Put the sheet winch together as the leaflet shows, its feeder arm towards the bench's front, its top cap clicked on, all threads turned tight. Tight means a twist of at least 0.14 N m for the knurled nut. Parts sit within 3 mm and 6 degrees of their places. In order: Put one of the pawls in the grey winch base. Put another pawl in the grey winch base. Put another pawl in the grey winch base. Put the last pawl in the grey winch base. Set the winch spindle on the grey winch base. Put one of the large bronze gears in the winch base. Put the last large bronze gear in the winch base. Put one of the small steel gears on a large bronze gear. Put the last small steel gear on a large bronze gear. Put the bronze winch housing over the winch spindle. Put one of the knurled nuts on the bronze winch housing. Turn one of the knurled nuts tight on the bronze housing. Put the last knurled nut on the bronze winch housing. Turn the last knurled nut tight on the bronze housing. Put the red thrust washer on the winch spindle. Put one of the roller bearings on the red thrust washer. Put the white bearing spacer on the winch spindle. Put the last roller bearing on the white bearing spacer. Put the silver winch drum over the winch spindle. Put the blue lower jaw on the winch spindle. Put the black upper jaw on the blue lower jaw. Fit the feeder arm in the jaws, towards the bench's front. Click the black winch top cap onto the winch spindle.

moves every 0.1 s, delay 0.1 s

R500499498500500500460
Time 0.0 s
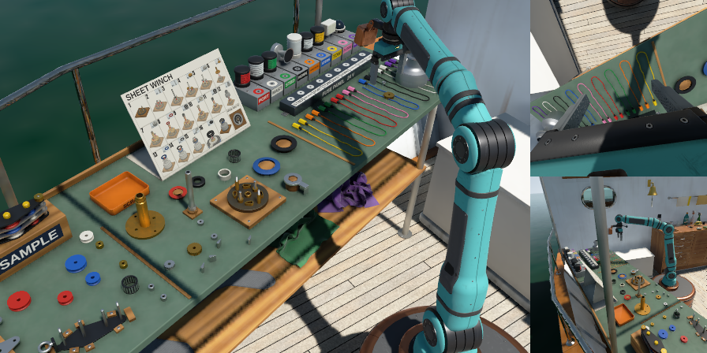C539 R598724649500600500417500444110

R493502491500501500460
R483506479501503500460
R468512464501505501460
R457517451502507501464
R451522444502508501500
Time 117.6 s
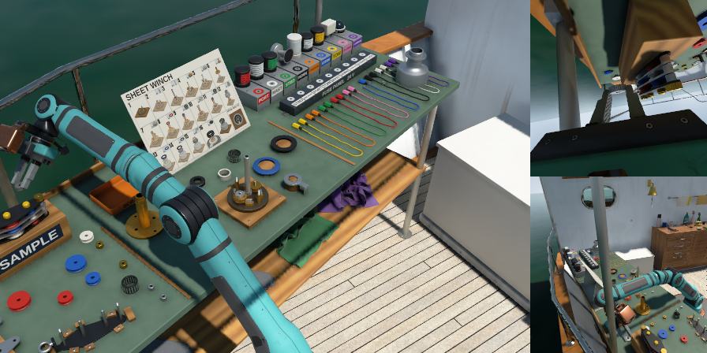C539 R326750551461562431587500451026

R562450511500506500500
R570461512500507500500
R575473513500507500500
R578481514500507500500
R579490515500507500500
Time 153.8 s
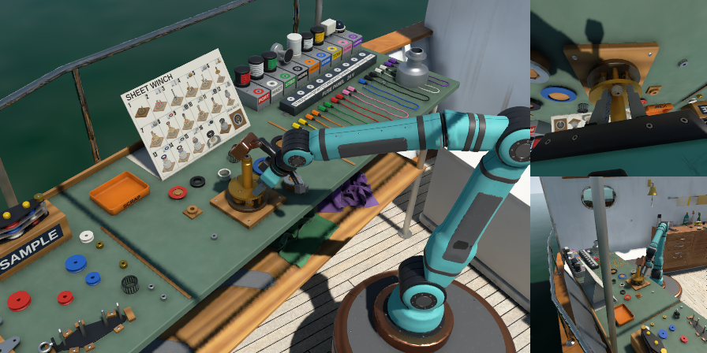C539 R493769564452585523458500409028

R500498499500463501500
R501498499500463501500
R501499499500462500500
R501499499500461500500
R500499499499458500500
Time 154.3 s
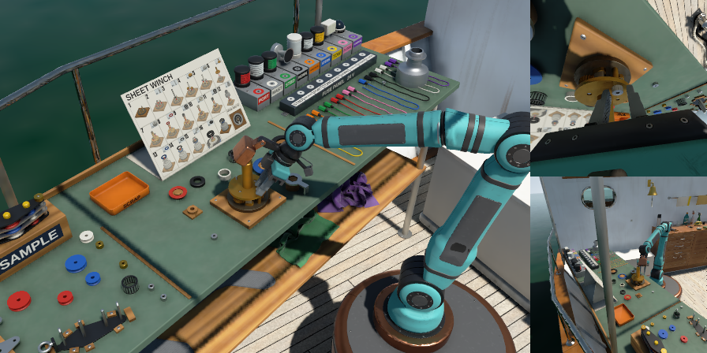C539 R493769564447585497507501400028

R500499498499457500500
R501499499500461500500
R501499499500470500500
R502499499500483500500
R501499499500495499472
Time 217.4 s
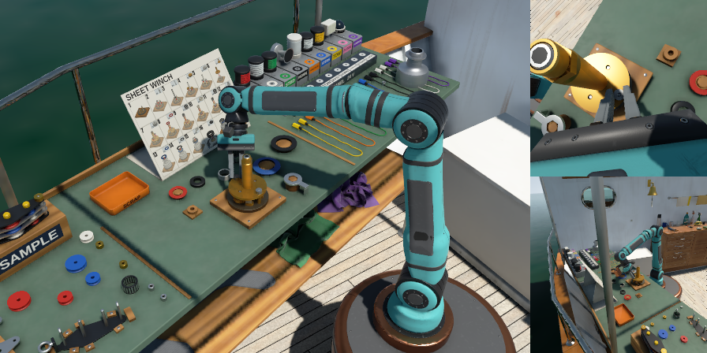C539 R477769578495585447400499508017

R500499500500544499500
R500499500500533499500
R501499500500520499500
hold
hold
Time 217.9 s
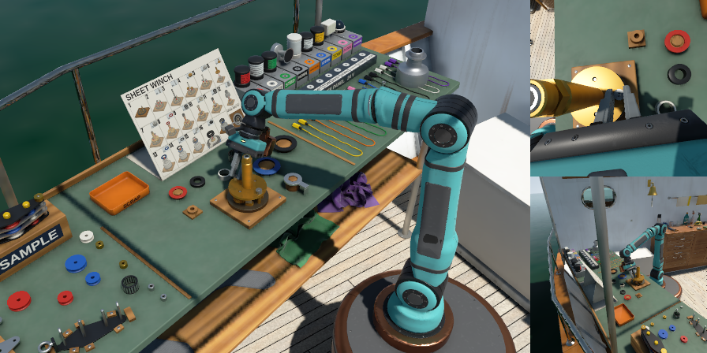C539 R476769578469585457419499559017

hold
R502499500500491500511
R502499499500480500500
R502499499500466499500
R502498499500456499500
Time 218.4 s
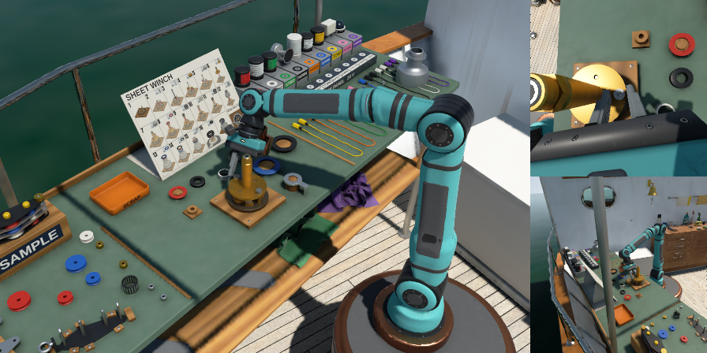C539 R477770578475585454412500547028

R503499499499449499500
R504499500499447500500
R504499499499447500500
R503498500500447500500
R503498500500447500500
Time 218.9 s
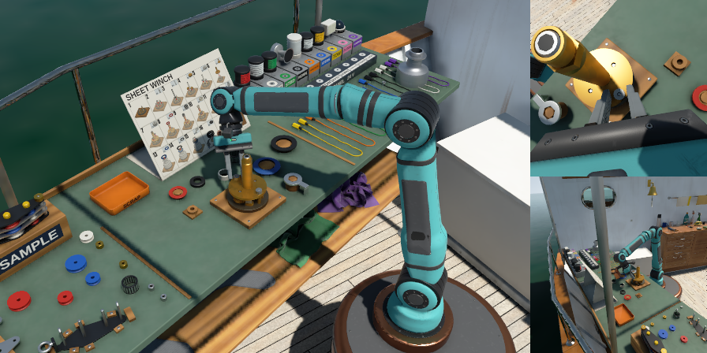C539 R477770578514585449404500473028

R503498501500447500500
R503499501500447500500
R503498501500447499500
R502499501500447499500
R502498501500447499500
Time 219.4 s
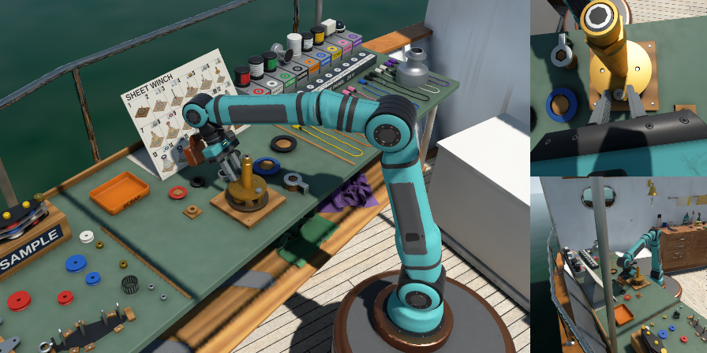C539 R478770579547585476454500411028

R502498502500447500500
R502498502500447500500
R501499502500447500500
R501499502500449500500
R500499502500456500500
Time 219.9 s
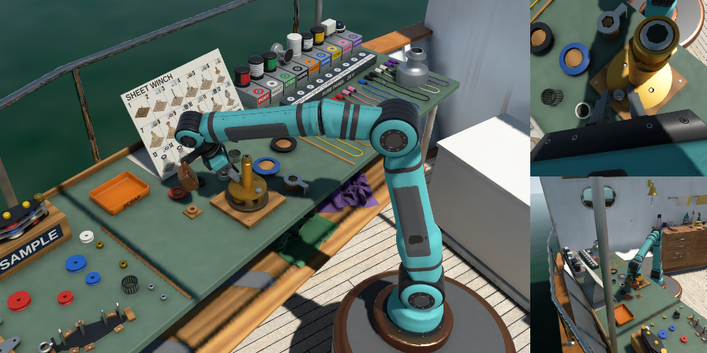C539 R478770580550585518533500406028

R501498501500466500500
R501498500500480500500
R501498500500493501472
R501499500500508501500
R501500500500520501500
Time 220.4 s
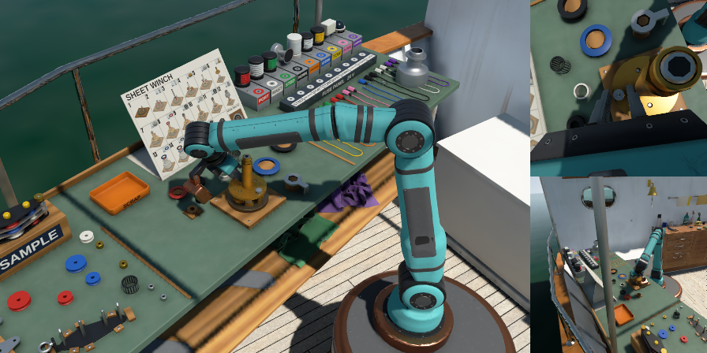C539 R478769580540585535566500425019

R502499499500534500500
R502500498500544500500
R502500498500551500500
R502500498500553500500
R501500498501553500500
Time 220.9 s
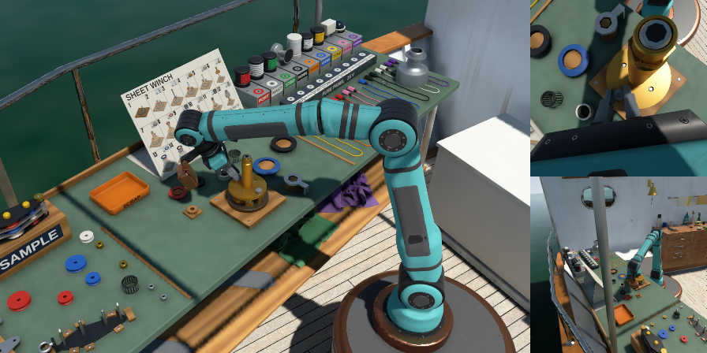C539 R478769579553585507514500401018

R501500498501553500500
R501500498501553500500
R500500498501553500500
R500500498501553500500
R500500499501553500500
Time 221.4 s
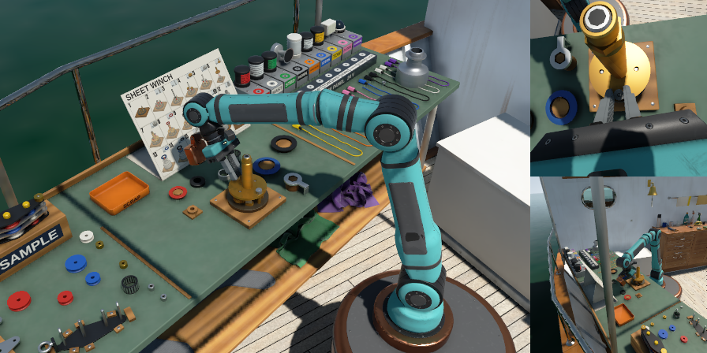C539 R478769579542585467438500422018

R500500499501553500500
R500500499501553499500
R499500499501553499500
R499500500500553499500
R499500500500553499500
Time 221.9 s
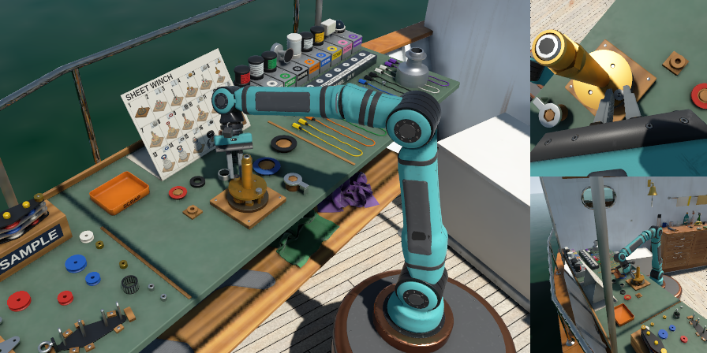C539 R477769578508585448401499483018

R500500500500552499500
R500500500500544499500
R500499500500534499500
R501499500500519499500
R501499500500509499500
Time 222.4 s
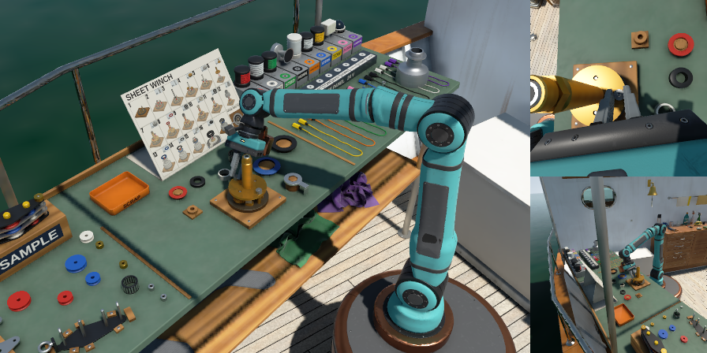C539 R476769578470585456417500556018

hold
hold
hold
R502499500500491500510
R502499499500481500500
R502499499500466500500
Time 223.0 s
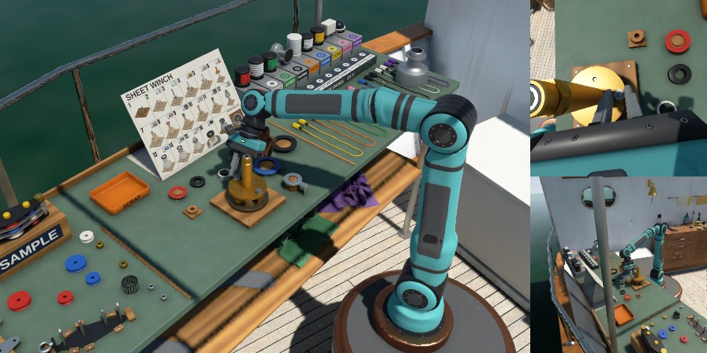C539 R477769578471585456416500555028

R502499499500456500500
R503499499500449500500
R504499500500447499500
R504498499500447499500
R504498500499447499500
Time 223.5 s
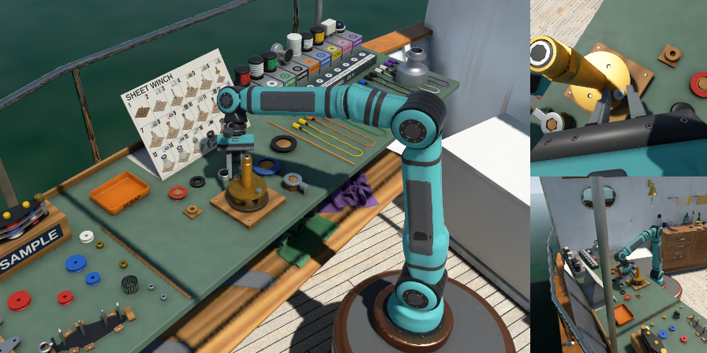C539 R477770578506585448401500488028

R503498500499447500500
R503499501499447500500
R503499501500447500500
R503499501500447500500
R502498501500447500500
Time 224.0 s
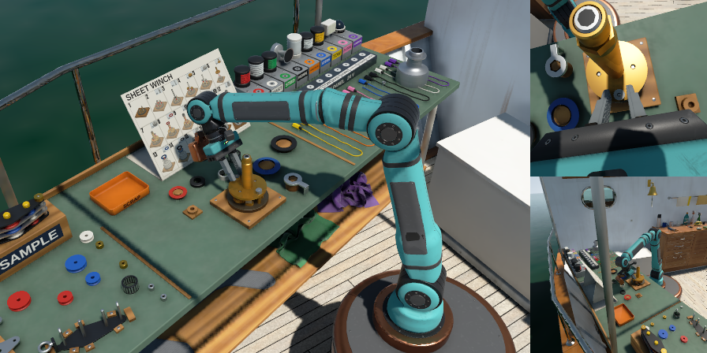C539 R478770579542585469440500420028

R502498501500447500500
R502498502500447500500
R502499502500447500500
R501499502500447500500
R501499502500449500500
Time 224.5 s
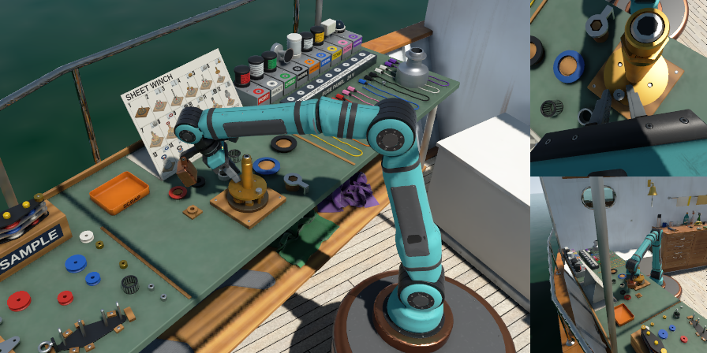C539 R478770579553585505510500400028

R500498502500456500500
R500498501500467500500
R500499501500481500500
R501499500500493501472
R502499500500507501500
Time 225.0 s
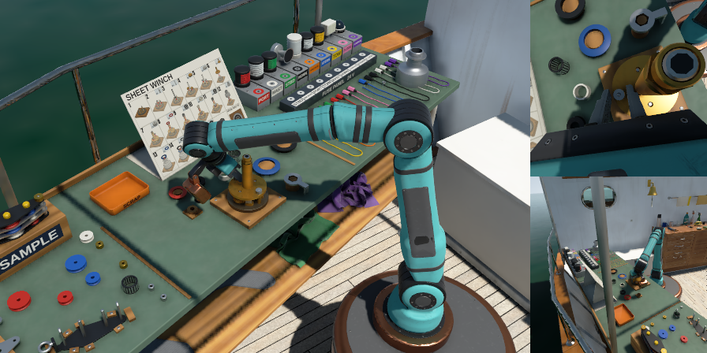C539 R478770580540585535566499425027

R502499499500519501500
R502499499500534500500
R502499498501545500500
R502499498501551500500
R502499498501553500500
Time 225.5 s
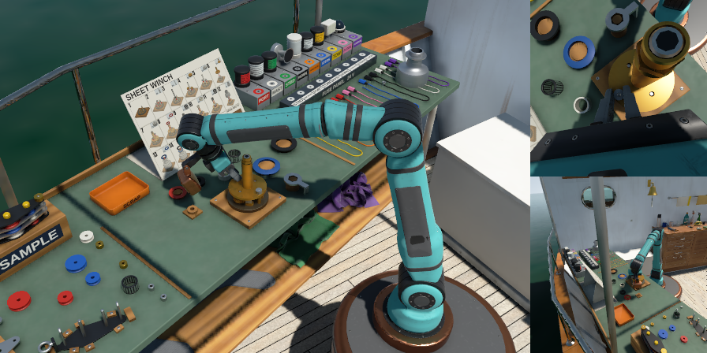C539 R478770580549585520538500407017

R502499498500553500500
R501499498500553500500
R501499498500553500500
R501499498501553499500
R500499498501553499500
